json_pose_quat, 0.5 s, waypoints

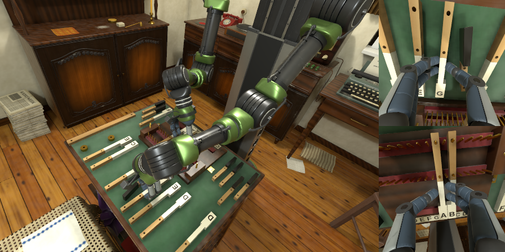R 445 -20 839, 2 -8 -100, -1 -100 8, 14, tips 0 -16 144, 12 15 146, -12 15 146. L 675 74 801, 1 0 -100, -1 -100 0, 9, tips 0 14 146, 12 -12 147, -12 -12 147. Base. Camera 869 364 1397, -58 -47 -66, -70 71 11
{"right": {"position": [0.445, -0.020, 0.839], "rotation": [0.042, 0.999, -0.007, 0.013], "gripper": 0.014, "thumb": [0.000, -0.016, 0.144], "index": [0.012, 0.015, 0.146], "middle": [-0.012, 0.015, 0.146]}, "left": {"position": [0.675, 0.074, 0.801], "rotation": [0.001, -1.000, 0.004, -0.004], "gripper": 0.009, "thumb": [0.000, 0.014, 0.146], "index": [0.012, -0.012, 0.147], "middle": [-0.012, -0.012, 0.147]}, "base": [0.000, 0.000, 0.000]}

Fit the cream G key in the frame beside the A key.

{"right": {"position": [0.535, -0.063, 0.876], "rotation": [0.028, 1.000, -0.007, 0.008], "gripper": 0.020, "thumb": [0.000, -0.019, 0.145], "index": [0.012, 0.018, 0.146], "middle": [-0.012, 0.019, 0.146]}, "left": {"position": [0.639, 0.064, 0.849], "rotation": [0.007, -1.000, 0.004, -0.005], "gripper": 0.000, "thumb": [0.000, -0.017, 0.127], "index": [0.012, 0.012, 0.134], "middle": [-0.012, 0.012, 0.134]}}
